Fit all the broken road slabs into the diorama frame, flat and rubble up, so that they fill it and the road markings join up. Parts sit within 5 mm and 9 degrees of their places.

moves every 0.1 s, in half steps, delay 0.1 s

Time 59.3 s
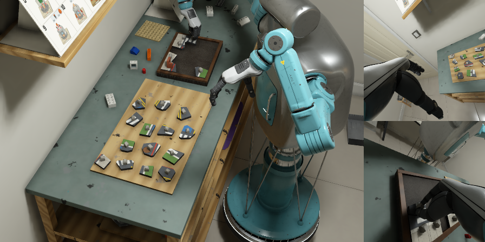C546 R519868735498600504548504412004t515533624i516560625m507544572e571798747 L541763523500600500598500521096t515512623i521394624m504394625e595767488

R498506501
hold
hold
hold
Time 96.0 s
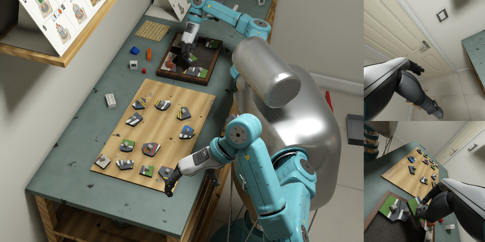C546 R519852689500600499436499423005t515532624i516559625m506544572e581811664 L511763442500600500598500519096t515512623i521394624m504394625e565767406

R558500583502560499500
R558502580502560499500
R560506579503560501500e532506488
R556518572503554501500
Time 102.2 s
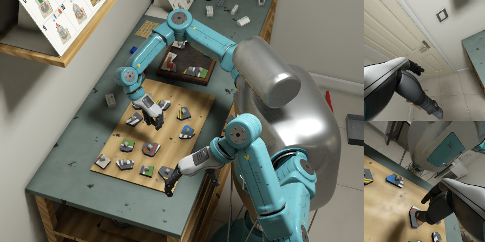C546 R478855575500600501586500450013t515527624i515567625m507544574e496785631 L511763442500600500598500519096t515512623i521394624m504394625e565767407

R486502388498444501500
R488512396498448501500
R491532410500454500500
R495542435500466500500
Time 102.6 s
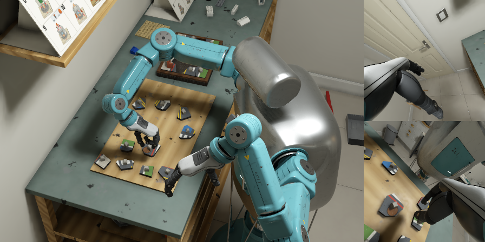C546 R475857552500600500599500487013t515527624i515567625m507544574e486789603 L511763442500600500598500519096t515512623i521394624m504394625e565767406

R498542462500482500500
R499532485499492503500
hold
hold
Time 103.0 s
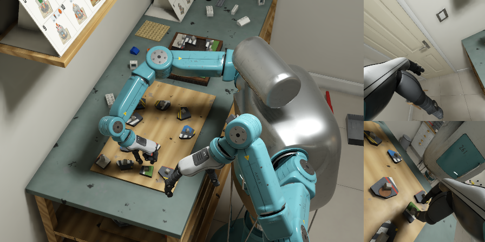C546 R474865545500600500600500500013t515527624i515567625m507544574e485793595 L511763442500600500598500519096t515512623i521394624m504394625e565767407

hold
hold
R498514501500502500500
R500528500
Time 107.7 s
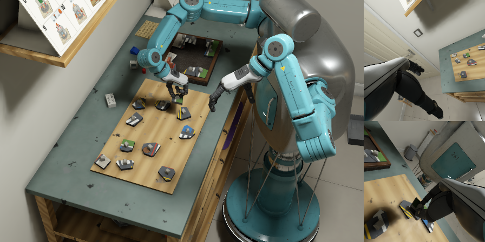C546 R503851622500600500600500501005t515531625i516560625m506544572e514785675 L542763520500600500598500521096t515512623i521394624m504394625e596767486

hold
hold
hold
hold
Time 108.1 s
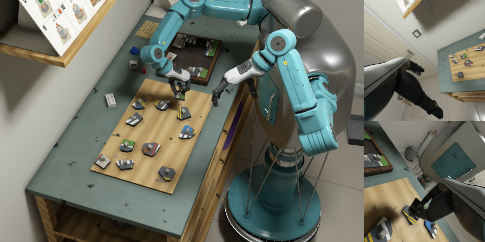C546 R503852623500600500600500501005t515531625i516560625m506544572e514785676 L542763521500600500598500521096t515512623i521394624m504394625e597767487

hold
hold
hold
R506502520500502500500
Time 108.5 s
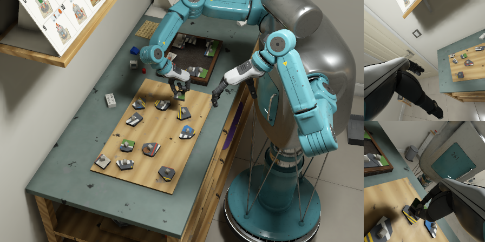C546 R504851623500600500600500501005t515531625i516560625m506544572e514785676 L542763521500600500598500521096t515512623i521394624m504394625e597767487

R513504545500504500500
R522508575500506500500
R529512598500506500500
R537514612500508500500
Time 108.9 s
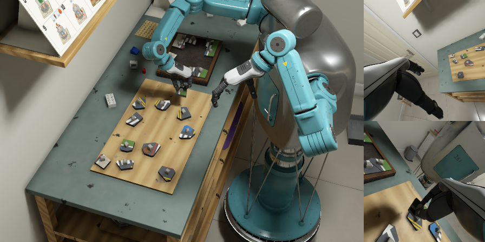C546 R507853635499600500600501498005t515531625i516560625m506544572e517784692 L542763521500600500598500521096t515512623i521394624m504394625e597767487

R541514616499510498500
R544514617501510497500
R546514616502510499500e562504603
R549510614502510499500e573504599
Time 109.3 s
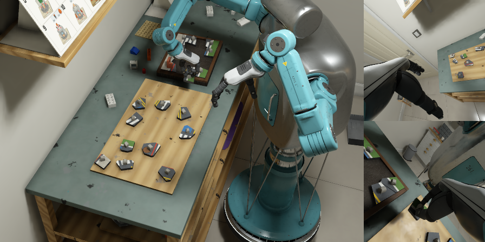C546 R516856660500600500600500491005t515532625i516560625m506544572e529785717 L543763521500600500598500521096t515512623i521394624m504394625e597767487

R553508612502508499500
R551506604502508499500
R545508589502508499500
R534512564
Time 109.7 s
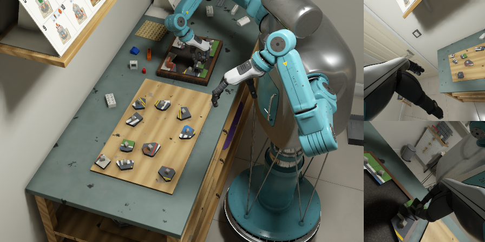C546 R527858683499600499599501484005t515532625i516560625m506544572e547789736 L543763522500600500598500521096t515512623i521394624m504394625e597767487

R522514541501502497500
R510510519
hold
hold
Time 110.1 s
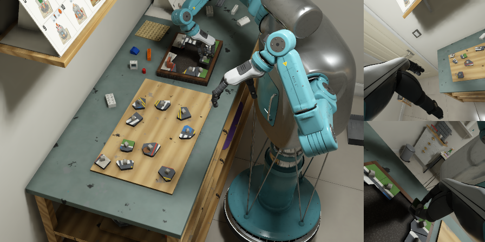C546 R532860690500600499598500482005t515532625i516560625m506544572e552791739 L543763521500600500598500521096t515512623i521394624m504394625e597767487

hold
R496514502503504501500
R495528503
R496528500
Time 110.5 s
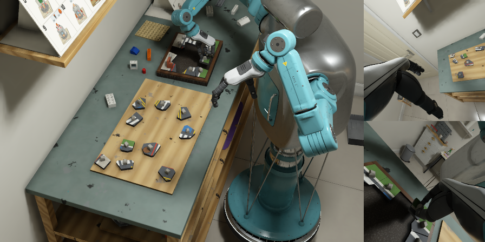C546 R531862691500600501598500481005t515532625i516560625m506544572e552792738 L543763521500600500598500521096t515512623i521394624m504394625e597767487

R497522499500502500500
R500516500
R500512500
R502510499
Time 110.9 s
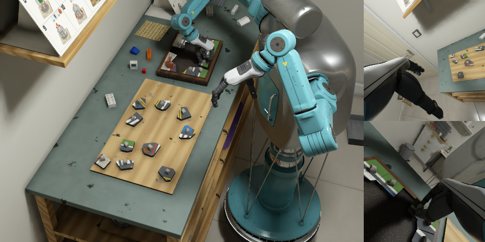C546 R531867691500600501598500480005t515532625i516560625m506544572e550793738 L543763521500600500598500521096t515512623i521394624m504394625e597767487

R503508496
R501506497
R500506500
hold
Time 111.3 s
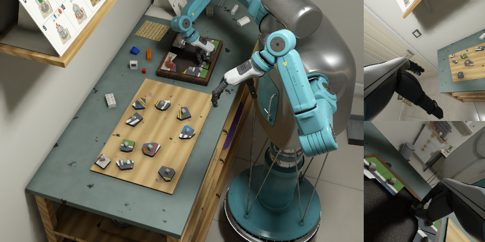C546 R531868690500600501598500480005t515532625i516560625m506544572e550793737 L543763521500600500598500521096t515512623i521394624m504394625e597767487

hold
hold
Rt500501500i500499500
Rt500501500i500499500
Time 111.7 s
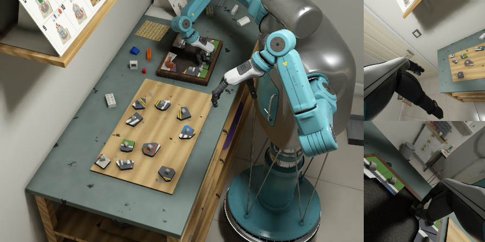C546 R531869690500600501598500480005t515531625i516560625m506544572e550793737 L543763521500600500598500521096t515512623i521394624m504394625e597767487

Rt500499500i500501500
Rt500498500i500502500
Rt500497500i500503500
Rt500497500i500503500
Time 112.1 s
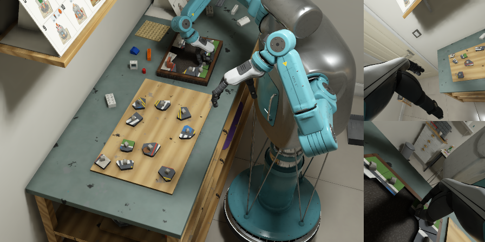C546 R531869690500600501598500480007t515530625i516561625m506544572e550793737 L543763521500600500598500521096t515512623i521394624m504394625e597767487

Ri499503500m500500501
Rt500499500m500500502
hold
Ri500501500
R500490500t500499500i500502500
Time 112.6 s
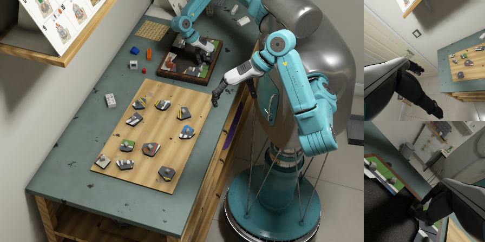C546 R531869690500600501598500480011t515528625i515564625m507544574e550793737 L543763521500600500598500521096t515512623i521394624m504394625e597767487

R499470498500498500500i500502500
R496462488500486500500i500502500
R489470472500466500500
R482482458500452500500
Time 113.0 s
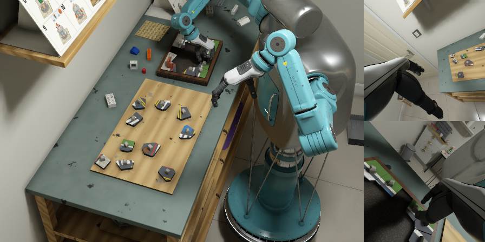C546 R530863689500600501599501487013t515527625i515566625m507544574e547791735 L543763522500600500598500521096t515512623i521394624m504394625e597767487

R478490450500444500500
R479496448500442500500
R479498448500442500500
R477500449500442500500
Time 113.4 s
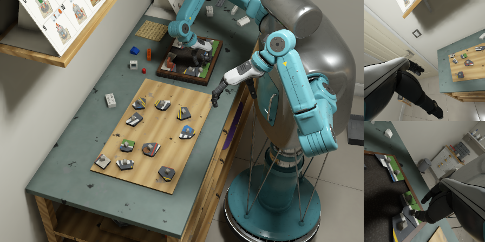C546 R525861677499600501594500534013t515527625i515567625m507544574e532788722 L543763521500600500598500521096t515512623i521394624m504394625e597767487

R476500447500442500500
R478500446500442500500
R477500444500442500500
R478500441500442500500
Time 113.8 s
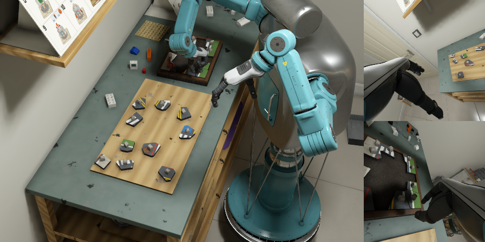C546 R521861667500600501575500567013t515527625i515567625m507544574e522787706 L543763521500600500598500521096t515512623i521394624m504394625e597767487

R478500441498442501500e470490423
R478500441498442501500
R477500440500442500500
R480500436500442500500e485484424
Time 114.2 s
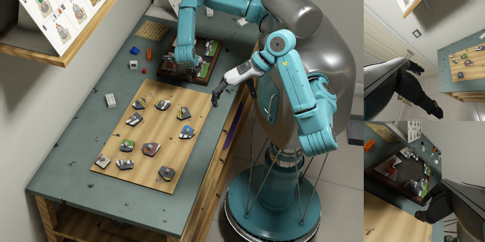C546 R516861654500600500539500592013t515527625i515567625m507544574e516786690 L543763521500600500598500521096t515512623i521394624m504394625e597767487

R480500436500442500500e491472423
R481498435498442501500e496478428
R483498434498442501500
R484500432500442500500
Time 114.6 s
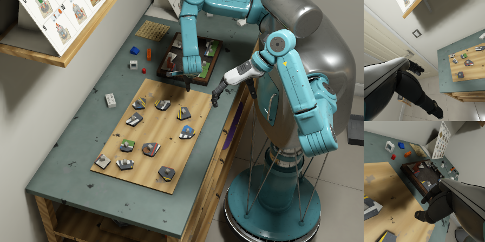C546 R511861638500600500491500600013t515527625i515567625m507544574e515782675 L543763521500600500598500521096t515512623i521394624m504394625e597767487

R484504432500442500500
R488508434498444501500
R490510439498450501500
R494514451498460501500e501514472
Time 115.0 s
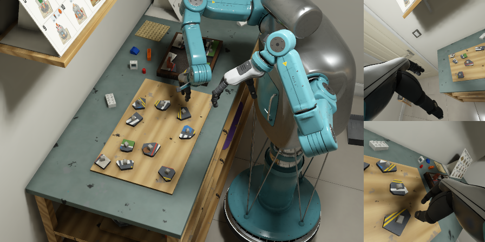C546 R508862625500600500455500590013t515527625i515567625m507544574e515782664 L543763521500600500598500521096t515512623i521394624m504394625e597767487

R496518466500472500500
R497516481500484500500
hold
hold
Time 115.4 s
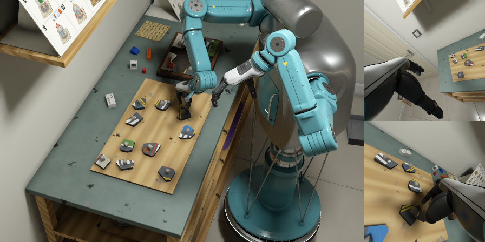C546 R508865619500600501440500580013t515527625i515567625m507544574e515784661 L542763521500600500598500521096t515512623i521394624m504394625e597767487

R501500502498500501500
R500500500
hold
R500506500
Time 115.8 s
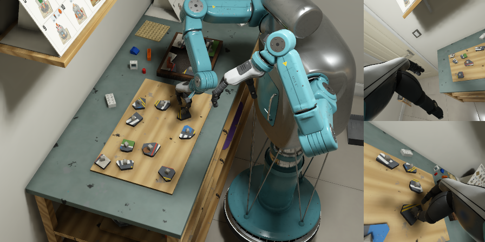C546 R508865619500600500440500580013t515527625i515567625m507544574e515784661 L543763521500600500598500521096t515512623i521394624m504394625e597767487

R500520500
R500528500t501501500i500499500
R500528500
R500524500t500503500i500499500
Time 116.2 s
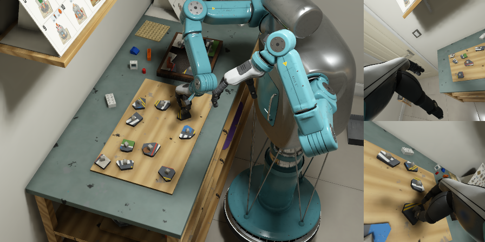C546 R507870619500600500440500580012t515528625i515566625m507544574e515787660 L542763521500600500598500521096t515512623i521394624m504394625e597767487

R500516500t500501500i500499500
R500508500t500506500i500495500
Rt500506500
Ri500495500
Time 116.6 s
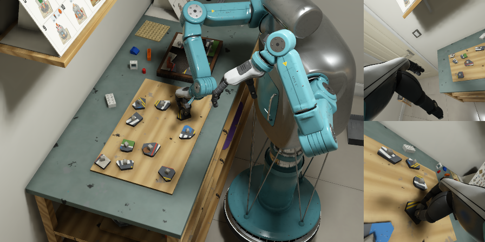C546 R507872619500600500440500580007t515531625i515563626m507544574e515789660 L543763521500600500598500521096t515512623i521394624m504394625e597767487

Rt500501500i500498500
Rt500502499i500498499
Rm500500499
R500490500m500500498
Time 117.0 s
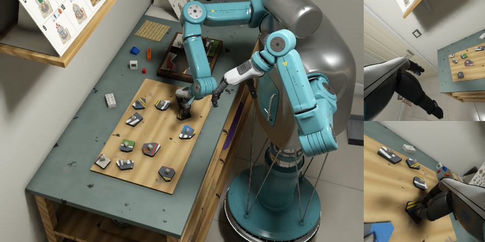C546 R507872619500600500440500580005t515533625i515562625m507544574e515789660 L543763521500600500598500521096t515512623i521394624m504394625e597767487

R500468500
R499444507500510500500
R499426523500526500500
R499428537500542500500
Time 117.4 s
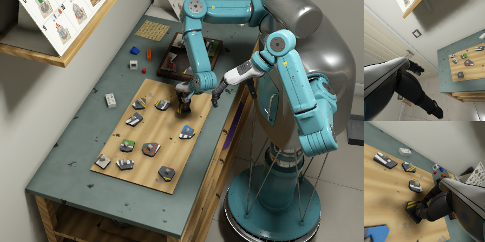C546 R507861621499600500447500585005t515533625i515562625m507544572e515783663 L543763521500600500598500521096t515512623i521394624m504394625e597767487

R499446546500554500500e504460529
R499466550501560497500e505466527
R499478550501562497500e503482530
R502488551500562500500e500496534
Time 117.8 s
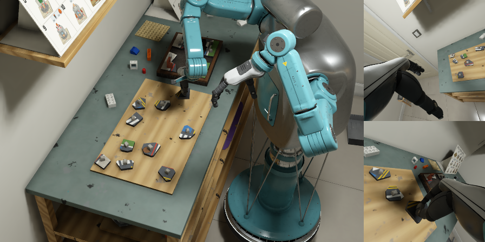C546 R508852633500600499493501600005t515533624i515562625m507544572e516776670 L543763521500600500598500521096t515512623i521394624m504394625e597767487

R504496550500562500500
R502498546502562499500
R504500546502562499500
R505500543500562500500
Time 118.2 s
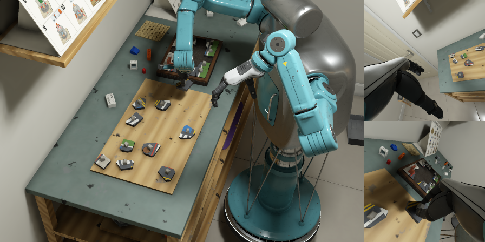C546 R508852642499600500533500594005t515533624i515562625m507544572e516777680 L543763521500600500598500521096t515512623i521394624m504394625e597767487

R505500543500562500500
R504500541500562500500
R504500541499562498500e510500549
R503500539499562498500e513504554
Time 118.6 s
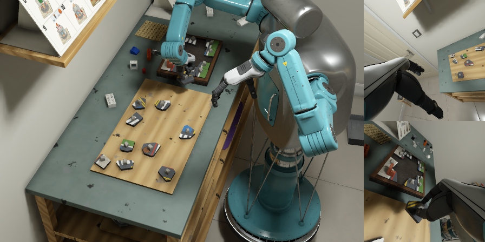C546 R509852651500600500572501569005t515533624i515562625m507544572e518779691 L542763521500600500598500521096t515512623i521394624m504394625e597767487

R502500538500562500500e515504553
R502502538502562499500e518514559
R502500538502562499500
R501500536500562500500
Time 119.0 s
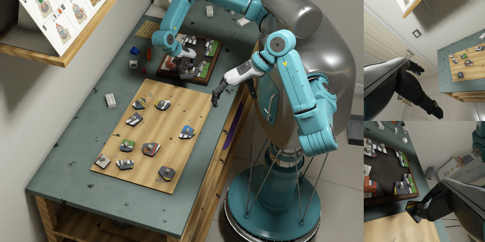C546 R510852659500600500596500529005t515533624i515562625m507544572e521781703 L542763521500600500598500521096t515512623i521394624m504394625e597767487

R501500536500562500500
R499500537499560498500
R496500536500560500500
R496500536500562500500
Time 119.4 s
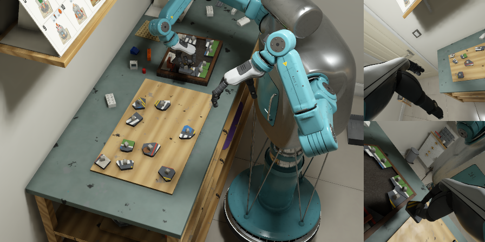C546 R510852666500600500599500483005t515533624i515562625m507544572e528783716 L542763521500600500598500521096t515512623i521394624m504394625e597767487

R496500536500562500500
R495500537500562500500
R493502538500562500500
R494502540498562501500
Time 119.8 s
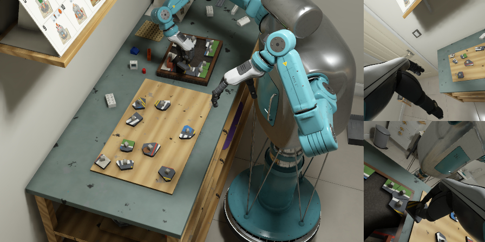C546 R509852674500600500580500440005t515533624i515562625m507544572e539786728 L543763521500600500598500521096t515512623i521394624m504394625e597767487

R494504540498560501500
R494504540500558500500
R492506536500554500500
R494506528500544500500
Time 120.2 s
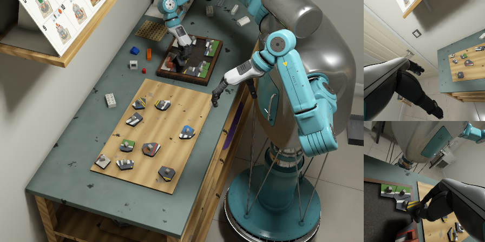C546 R507853683500600500547500412005t515533624i515562625m507544572e551790738 L543763521500600500598500521096t515512623i521394624m504394625e597767487

R496506522500530500500
R498504513500518500500
hold
hold
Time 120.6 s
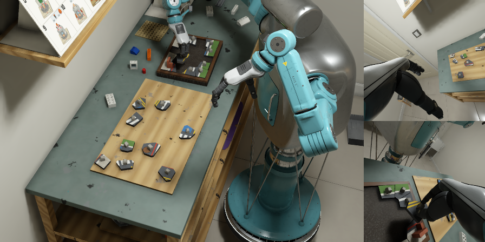C546 R507854686500600500533500406005t515533624i515562625m507544572e555791740 L543763521500600500598500521096t515512623i521394624m504394625e597767487

hold
R499530503
R499554503501500502500
R498552501
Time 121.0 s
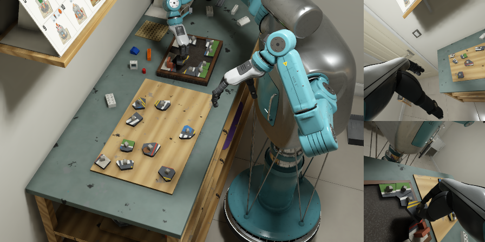C546 R507860686500600500533500406005t515533624i515562625m507544572e554792740 L543763521500600500598500521096t515512623i521394624m504394625e597767487

R500536500
R500526500
R500520500
R500516500
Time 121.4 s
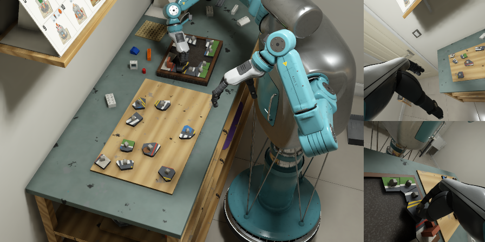C546 R506866686499600500533500406005t515533624i515562625m507544572e553793739 L543763521500600500598500521096t515512623i521394624m504394625e597767487

R500512500
R499510498
R498508496
R498508496
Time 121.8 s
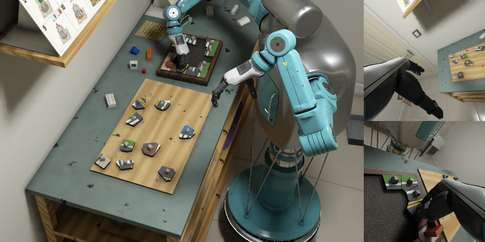C546 R506868686499600500533500406005t515533624i515562625m507544572e552794739 L543763521500600500598500521096t515512623i521394624m504394625e597767487

R499506498
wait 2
Rt500501500i500499500
hold
Rt500499500i500501500
Ri500502500
Rt500498500i500503500
Rt500497500i500503500
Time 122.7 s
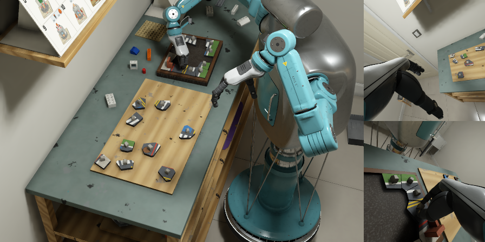C546 R506869685499600500533500406007t515532625i515564625m507544572e552794738 L543763521500600500598500521096t515512623i521394624m504394625e597767487

Rt500496500i500501500m500500501
Ri500501500
Rt500497500i500502500m500500502
R500496500
R500490500
